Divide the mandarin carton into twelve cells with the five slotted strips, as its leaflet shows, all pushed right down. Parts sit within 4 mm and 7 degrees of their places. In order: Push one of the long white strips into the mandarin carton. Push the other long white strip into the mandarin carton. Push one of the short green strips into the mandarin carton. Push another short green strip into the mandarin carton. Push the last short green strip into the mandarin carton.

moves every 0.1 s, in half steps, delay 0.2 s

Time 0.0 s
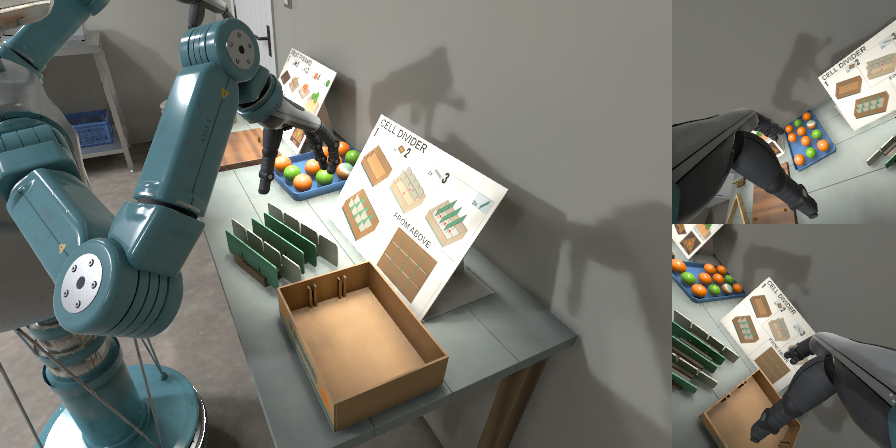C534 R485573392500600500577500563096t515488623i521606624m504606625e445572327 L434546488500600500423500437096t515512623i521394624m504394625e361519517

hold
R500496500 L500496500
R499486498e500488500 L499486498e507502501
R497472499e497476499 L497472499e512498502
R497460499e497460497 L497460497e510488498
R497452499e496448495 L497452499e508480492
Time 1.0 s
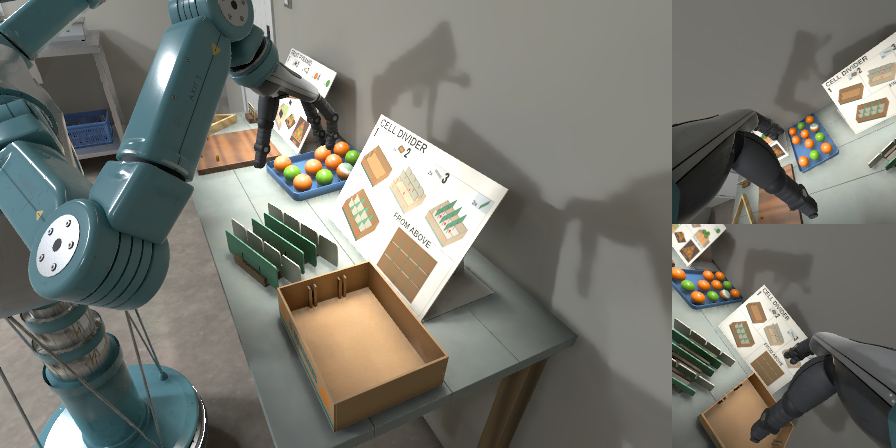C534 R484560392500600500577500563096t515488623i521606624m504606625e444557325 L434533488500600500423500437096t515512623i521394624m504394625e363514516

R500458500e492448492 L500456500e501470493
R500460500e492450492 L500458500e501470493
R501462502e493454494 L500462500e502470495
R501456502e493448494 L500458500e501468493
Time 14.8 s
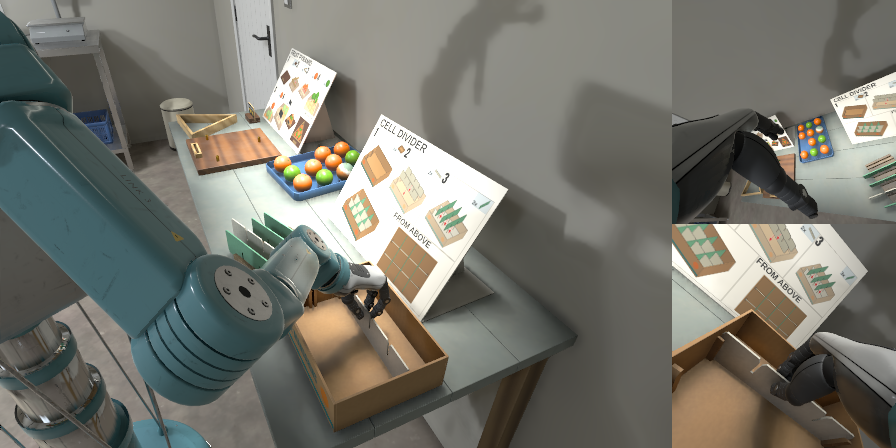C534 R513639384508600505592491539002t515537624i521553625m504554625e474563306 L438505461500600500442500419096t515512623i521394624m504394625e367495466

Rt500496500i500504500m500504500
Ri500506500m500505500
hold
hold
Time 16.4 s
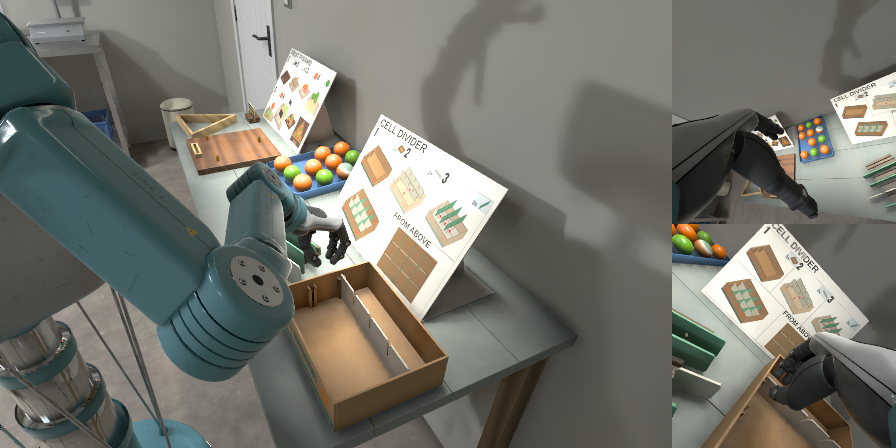C534 R490621405507600505585492552013t515533624i521561626m504561625e474569317 L438505461500600500442500419096t515512623i521394624m504394625e367495466

R414500580498484501500
R416502579498484501500
R415504577501484502500
R416512574501484502500
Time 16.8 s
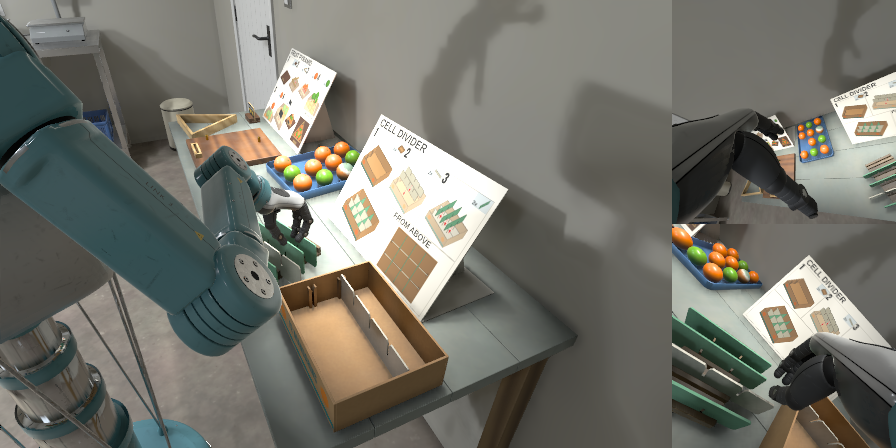C534 R472621422506600504578493562013t515533624i521561626m504561625e468579333 L438505461500600500442500419096t515512623i521394624m504394625e367495465

R423520569500486500500e460524571
R444530552500492500500e469516550
R467532529501496502500
R485522511
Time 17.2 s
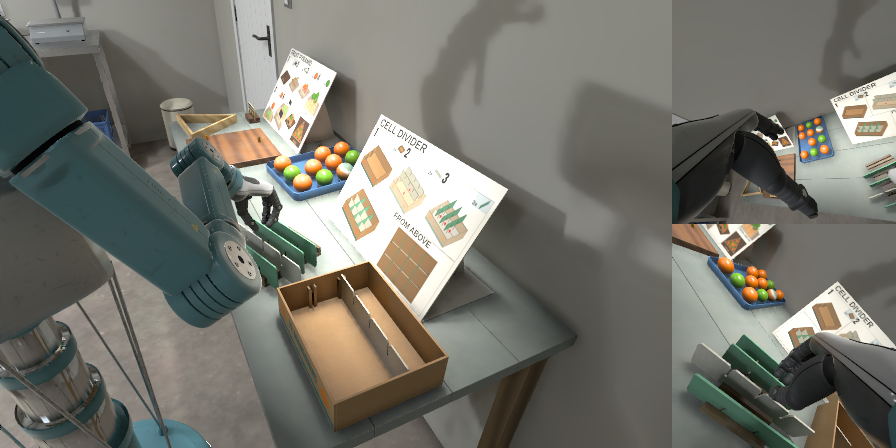C534 R457625436505600504572493569013t515533624i521561626m504561625e460585347 L438505462500600500442500419096t515512623i521394624m504394625e367495465

hold
hold
hold
R503514501
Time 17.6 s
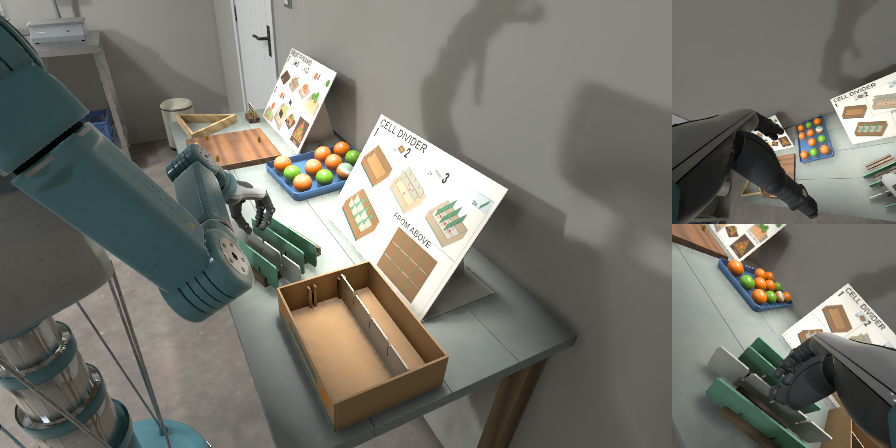C534 R455628437505600505572493569013t515533624i521561626m504561625e459585348 L438505461500600500442500419096t515512623i521394624m504394625e367495465

R504528500
R502534499
R500530500
R500526500
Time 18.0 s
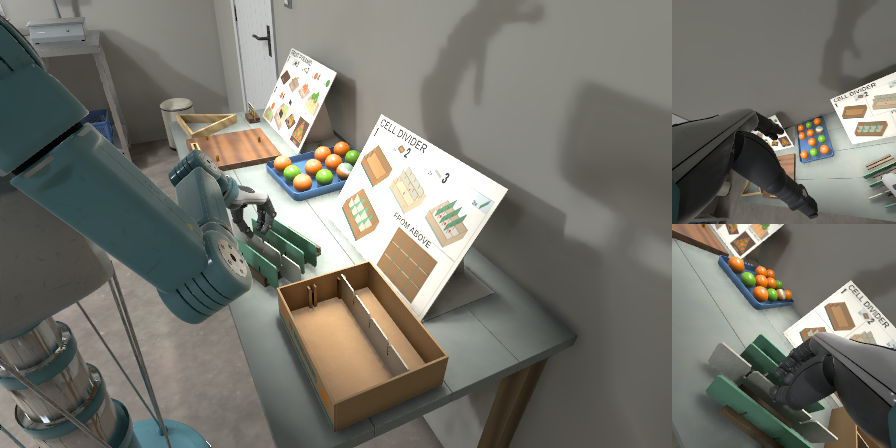C534 R455633437505600505572493569013t515533624i521561626m504561625e458586348 L438505461500600500442500419096t515512623i521394624m504394625e367495466

R500520500
R499512498
hold
hold
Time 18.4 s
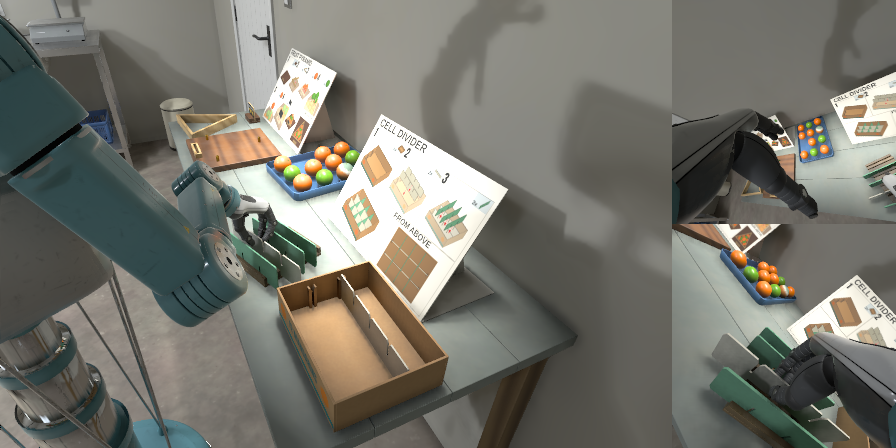C534 R455637437505600505572493569013t515533624i521561626m504561625e457587347 L438505461500600500442500419096t515512623i521394624m504394625e367495466

hold
R501500502
Rt500504501i500494500m500496501
hold
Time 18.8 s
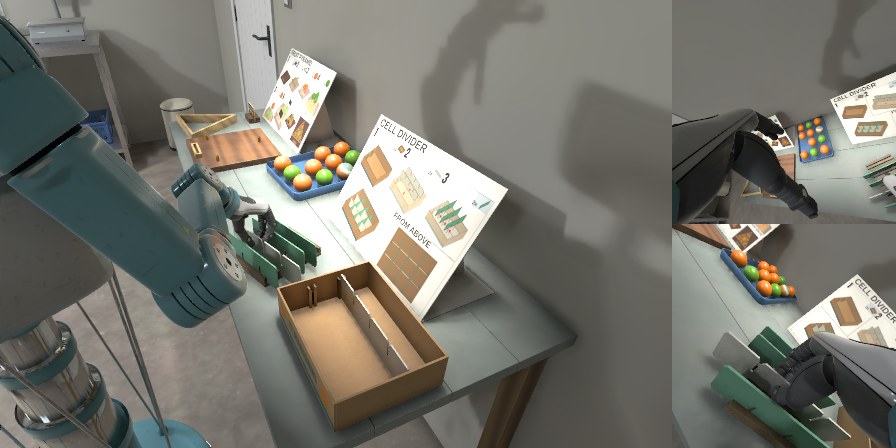C534 R455637437505600505572493569013t515533624i521561626m504561625e457587347 L438505461500600500442500419096t515512623i521394624m504394625e367495466

Rt500504500i500494500m500495500
Rt500506500i500493500m500494500
Rt500506500m500494500
Rt500503500i500497500
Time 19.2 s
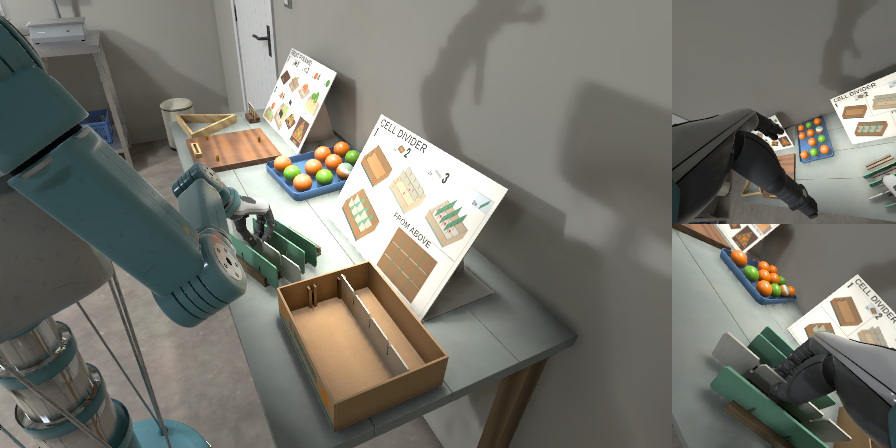C534 R455637437505600505572493569002t515537625i521554626m504555626e457587347 L438505461500600500442500419096t515512623i521394624m504394625e367495466

Rt500504498i499496498m501499499
Rt501508496i499494497m501499498
Rt501511496i499493497m500498498
Rm500497498
